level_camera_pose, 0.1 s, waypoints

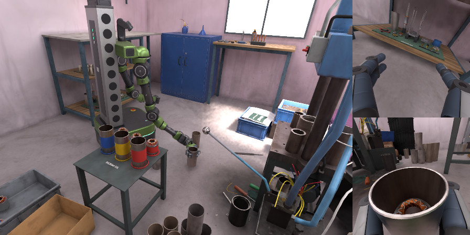R 174 982 1296, 7 6 -100, -100 -1 -7, 29, tips 0 -27 143, 12 18 142, -12 19 143. L -388 907 2306, -94 22 26, 22 -19 96, 106, tips 0 62 145, 12 -61 147, -12 -61 146. Base. Camera 1119, 2 45 89, 100 -4 0
R543745574507506400400499493029t500500500i500500500m500500500 L403727827406522526522481596106t500500500i500500500m500500500 B500500500

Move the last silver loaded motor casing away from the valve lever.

R544750574509509401400500491014t500527490i500485496m500482495 L403727826406521527523481595106
